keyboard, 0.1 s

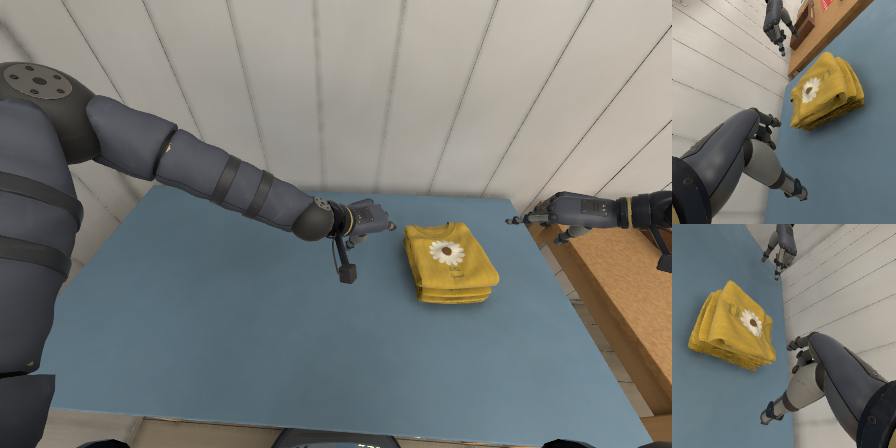R 463 446 380, -10 92 37, -92 -23 32, 72, tips 15 -13 123, 16 106 123, 6 43 74, -10 40 66, -21 39 60. L 82 457 371, 10 92 37, -92 23 -33, 72, tips 15 13 123, 15 -106 124, 6 -44 74, -10 -40 66, -21 -40 59. Base. Head 0 48. Camera 628, 0 74 67, 100 0 0

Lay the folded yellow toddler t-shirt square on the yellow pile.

R> d3 r6 s6 e2 x1 L> a6 r4 s6 q1
